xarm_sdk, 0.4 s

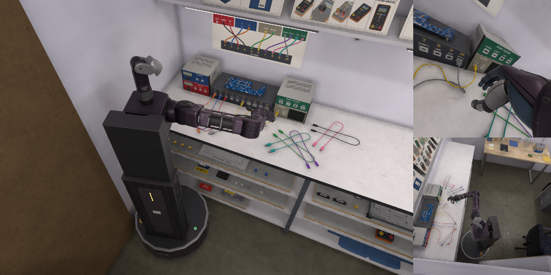R 358 -554 911, 21 5 -98, 73 -68 12, 31, tips 12 17 104, 18 61 105, 4 61 105, -10 62 102, -24 64 92. Base. Camera -845 -461 2125, 64 14 -76, 18 -98 -3
arm.set_servo_cartesian([358.3, -553.9, 911.0, 173.0, -10.1, 48.3])
arm.set_gripper_position(331)
arm.move_thumb(12.5, 17.2, 104.5)
arm.move_index(17.5, 61.0, 105.2)
arm.move_middle(3.6, 61.5, 105.4)
arm.move_ring(-10.4, 61.6, 102.1)
arm.move_little(-23.5, 63.5, 91.9)
base.move(0.0, 0.0, 0.0)

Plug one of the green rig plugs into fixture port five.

arm.set_servo_cartesian([338.1, -625.8, 875.0, 172.9, -10.0, 48.2])
arm.move_thumb(12.1, 16.7, 103.7)
arm.move_index(17.8, 61.6, 104.7)
arm.move_middle(3.5, 62.0, 105.1)
arm.move_ring(-10.0, 62.0, 101.7)
base.move(0.2, -0.1, 0.0)
